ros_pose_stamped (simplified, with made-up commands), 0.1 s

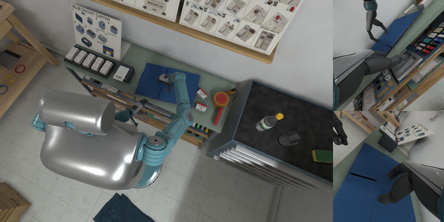R 551 -130 905, 0 0 -100, 42 91 0, 62, tips 15 8 124, 21 85 125, 4 85 125. L 317 -21 882, 8 -3 -100, -97 24 -9, 68, tips 78 -52 106, 25 -134 108, 4 -136 117. Base. Camera -41 -323 2072, 32 10 -94, 27 -96 -1
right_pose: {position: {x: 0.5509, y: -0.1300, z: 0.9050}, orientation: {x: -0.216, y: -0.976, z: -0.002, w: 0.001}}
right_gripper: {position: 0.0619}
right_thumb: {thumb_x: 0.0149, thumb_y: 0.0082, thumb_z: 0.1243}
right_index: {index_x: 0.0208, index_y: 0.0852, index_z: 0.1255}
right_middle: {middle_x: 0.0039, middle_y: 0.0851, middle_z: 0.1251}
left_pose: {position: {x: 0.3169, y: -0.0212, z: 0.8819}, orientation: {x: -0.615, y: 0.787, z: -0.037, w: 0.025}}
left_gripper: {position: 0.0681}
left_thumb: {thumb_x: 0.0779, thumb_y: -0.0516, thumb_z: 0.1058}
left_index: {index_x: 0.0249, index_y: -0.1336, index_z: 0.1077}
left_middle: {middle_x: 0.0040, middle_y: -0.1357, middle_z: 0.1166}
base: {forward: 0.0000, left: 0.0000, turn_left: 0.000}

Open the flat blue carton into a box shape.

right_pose: {position: {x: 0.5509, y: -0.1301, z: 0.9050}, orientation: {x: -0.216, y: -0.976, z: -0.002, w: 0.001}}
right_gripper: {position: 0.0621}
right_thumb: {thumb_x: 0.0151, thumb_y: 0.0086, thumb_z: 0.1243}
right_index: {index_x: 0.0207, index_y: 0.0854, index_z: 0.1255}
right_middle: {middle_x: 0.0039, middle_y: 0.0853, middle_z: 0.1251}
left_pose: {position: {x: 0.3171, y: -0.0209, z: 0.8822}, orientation: {x: -0.615, y: 0.787, z: -0.037, w: 0.025}}
left_gripper: {position: 0.0308}
left_thumb: {thumb_x: 0.0589, thumb_y: -0.1015, thumb_z: 0.0758}
left_index: {index_x: 0.0270, index_y: -0.1433, index_z: 0.0975}
left_middle: {middle_x: 0.0040, middle_y: -0.1507, middle_z: 0.1046}
